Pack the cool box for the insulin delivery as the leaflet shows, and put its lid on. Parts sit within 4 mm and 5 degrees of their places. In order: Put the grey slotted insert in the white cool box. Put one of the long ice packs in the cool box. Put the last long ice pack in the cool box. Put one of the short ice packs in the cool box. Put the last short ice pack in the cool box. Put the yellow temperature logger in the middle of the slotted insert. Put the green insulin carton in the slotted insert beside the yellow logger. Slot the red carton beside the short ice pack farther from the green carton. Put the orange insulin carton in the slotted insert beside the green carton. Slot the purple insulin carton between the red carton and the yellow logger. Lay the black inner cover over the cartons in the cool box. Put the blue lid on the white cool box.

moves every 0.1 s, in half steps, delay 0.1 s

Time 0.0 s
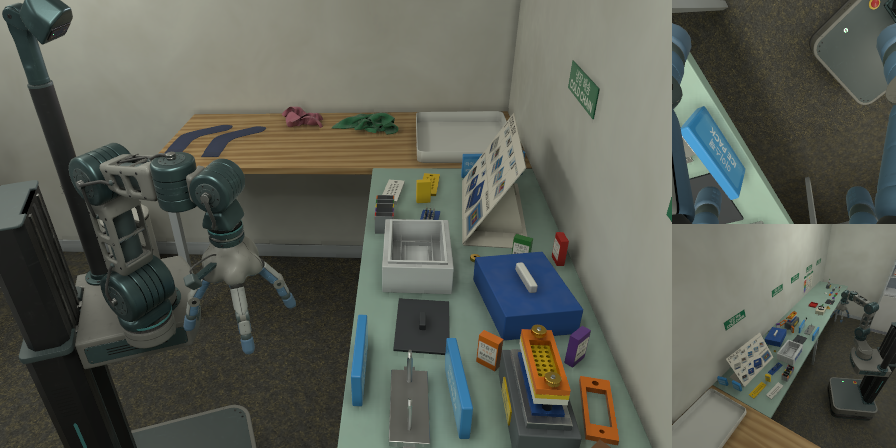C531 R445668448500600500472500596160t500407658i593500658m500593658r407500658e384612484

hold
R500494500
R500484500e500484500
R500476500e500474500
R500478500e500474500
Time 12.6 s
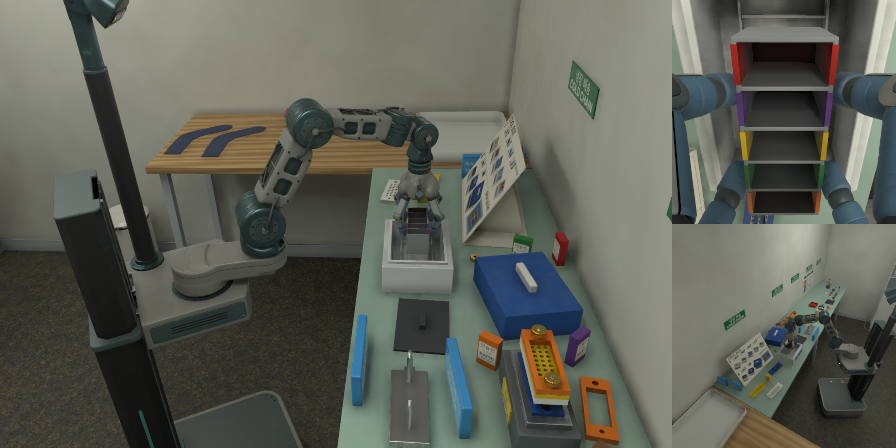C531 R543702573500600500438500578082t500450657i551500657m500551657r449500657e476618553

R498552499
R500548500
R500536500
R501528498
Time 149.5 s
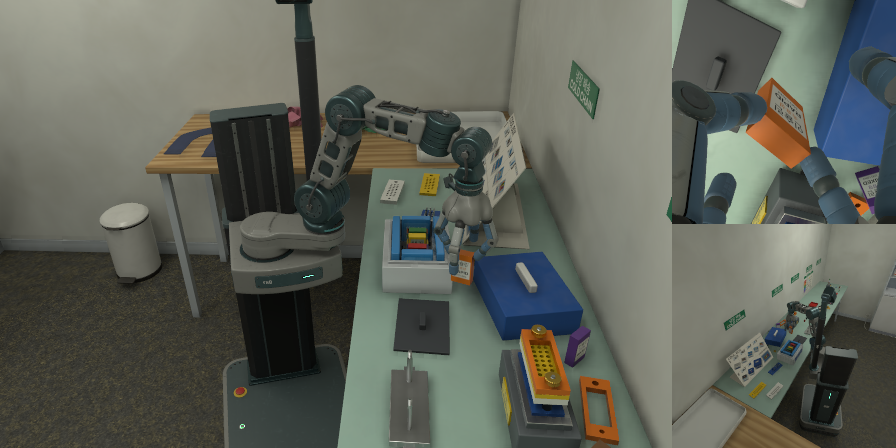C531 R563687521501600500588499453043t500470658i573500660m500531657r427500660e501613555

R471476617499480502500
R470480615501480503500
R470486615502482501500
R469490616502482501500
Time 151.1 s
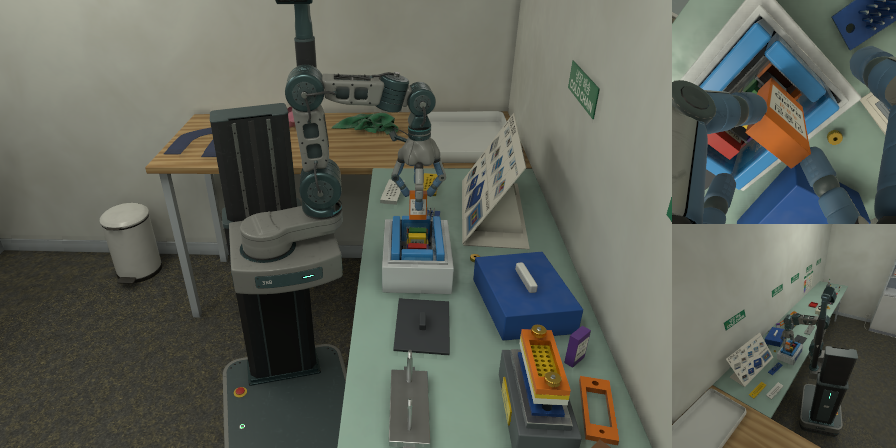C531 R545684588501600500599499490043t500470658i574500660m500531657r427500660e473608587

Ri514500497r486500497
Ri514500496r486500496
Ri513500496r487500496
Ri513500495r487500495
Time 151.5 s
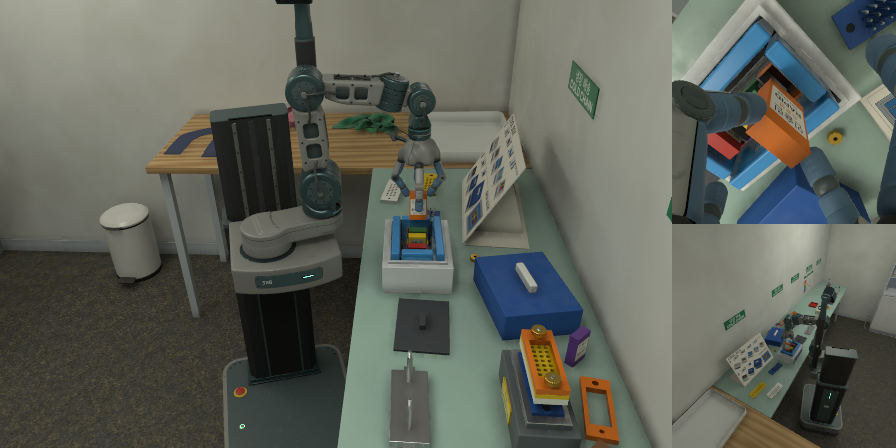C531 R545684588501600501599499490043t500470658i586500657m500531657r414500657e473608587

Ri513500495r487500495
Ri513500494r487500494
Ri513500493r487500493
Ri512500493r488500494
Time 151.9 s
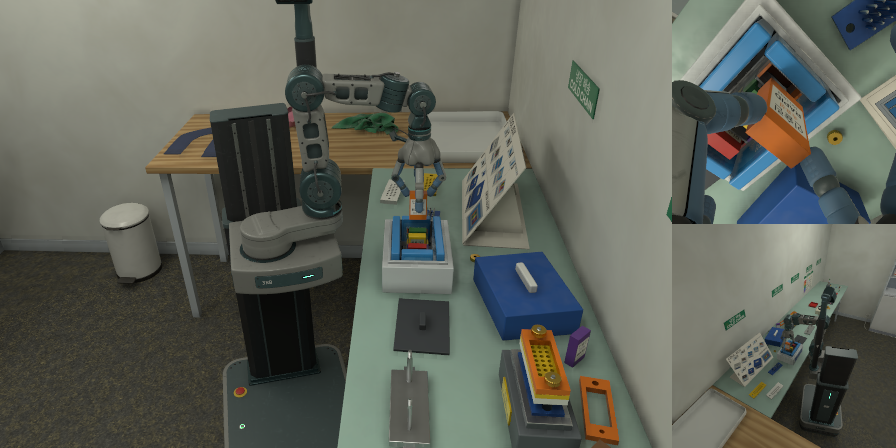C531 R545684588501600501599499490043t500470658i601500651m500531657r399500651e473608587

hold
hold
Ri503500499r497500499
Ri505500497r495500497
Rr494500497
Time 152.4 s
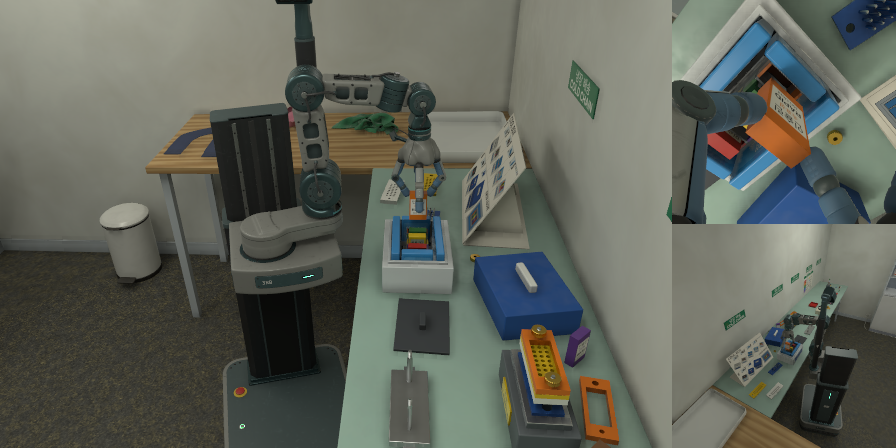C531 R545684588501600501599499490043t500470658i612500645m500531657r389500646e473608587

Ri505500497r494500496
Rr495500497
Ri504500498r495500497
Ri504500497r496500497
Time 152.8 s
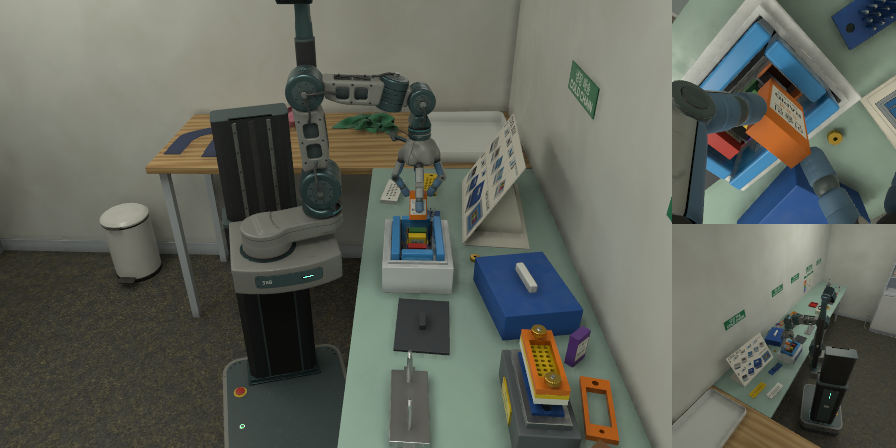C531 R545684588501600501599499490043t500470658i617500642m500531657r382500642e473608587

hold
hold
R500518500499500502500
R501536498
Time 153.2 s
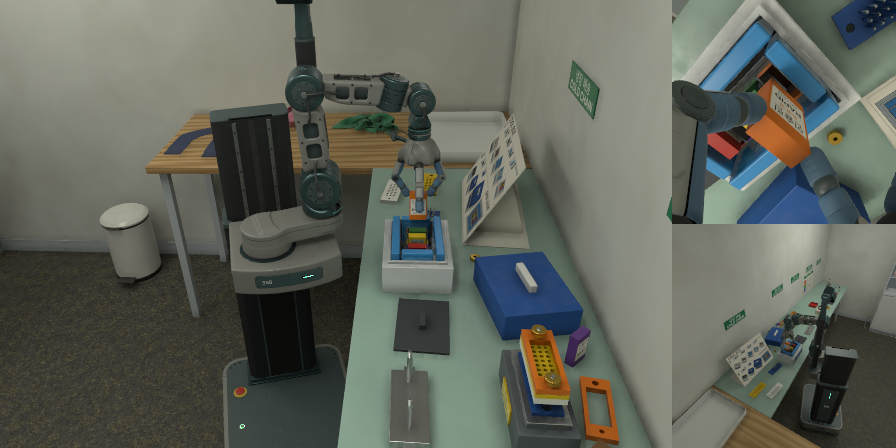C531 R545685588501600500599499490043t500470658i619500641m500531657r380500640e473608587

R501546498497500501500
R498544499
R497538501
R500534500
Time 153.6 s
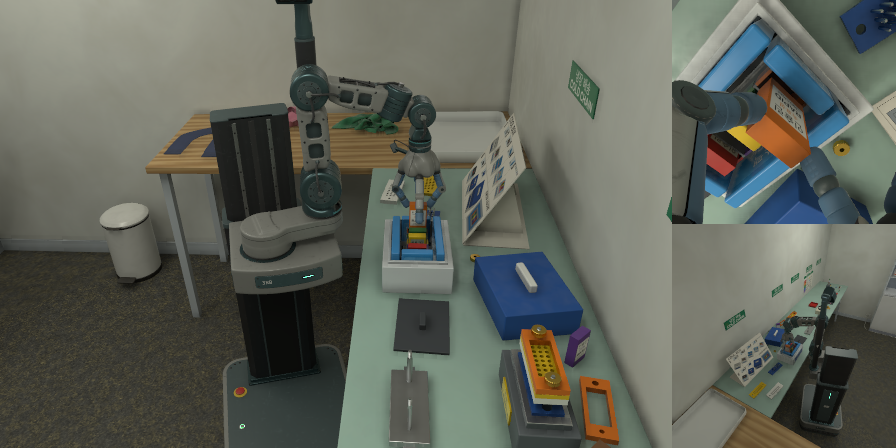C531 R545694588500600499599500490043t500470658i619500641m500531657r380500640e476608587

R501532498
R498534499
R496540500502500501500
R496544498
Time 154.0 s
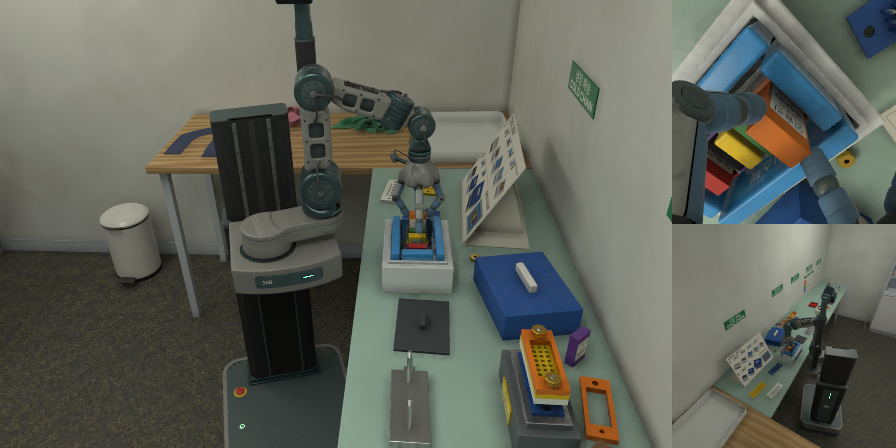C531 R545702588500600499599500490043t500470658i619500641m500531657r380500640e478608587

R498538499
R498528499
R497516501
hold
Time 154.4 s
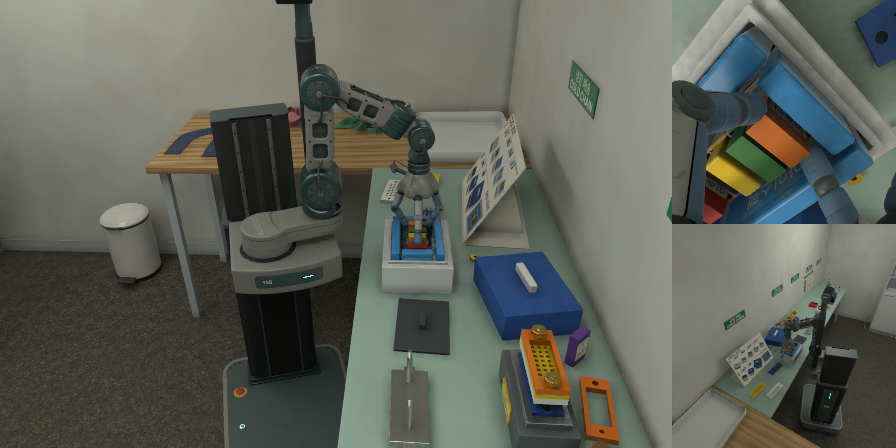C531 R545709588499600500599501490042t500470658i619500641m500531657r380500640e482608587

R500500500
hold
hold
Rt500492500i504500497m500504500r496500497
